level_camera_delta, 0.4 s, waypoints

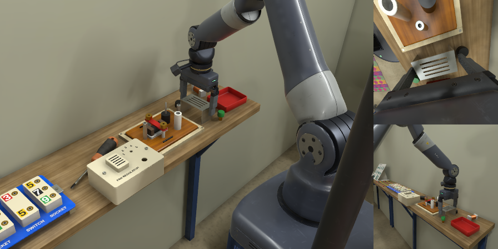R 62 677 1088, -1 100 0, -73 -1 69, 110. Base. Camera 720, 2 57 82, 100 -4 0

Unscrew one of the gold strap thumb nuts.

R499485499500501500500 B500500500
